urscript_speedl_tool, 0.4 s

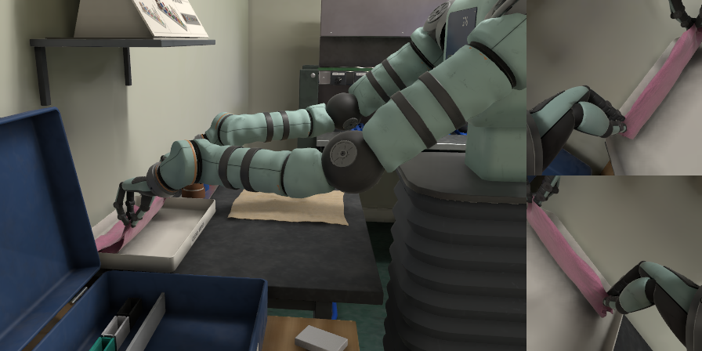R -225 337 1112, -34 94 -4, -93 -34 -12, 0, tips 13 34 104, 14 45 105, 4 42 104. L -256 336 900, -32 94 13, 86 34 -37, 0, tips 12 -31 105, 18 -41 105, 4 -40 104. Base. Camera 413, 0 26 96, 100 0 0

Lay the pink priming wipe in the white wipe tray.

speedl(in_tool([0.021, -0.095, 0.039, 0.43, 0.00, 0.01]), a=5) # right
rq_move(255) # right
set_thumb([0.000, 0.000, 0.000]) # right
set_index([0.000, 0.000, 0.000]) # right
set_middle([0.000, 0.000, 0.000]) # right
speedl(in_tool([0.022, 0.097, 0.038, -0.42, -0.01, 0.00]), a=5) # left
rq_move(255) # left
set_thumb([0.000, 0.000, 0.000]) # left
set_index([0.000, 0.000, 0.000]) # left
set_middle([0.000, 0.000, 0.000]) # left
set_base([0.000, 0.000, 0.000])
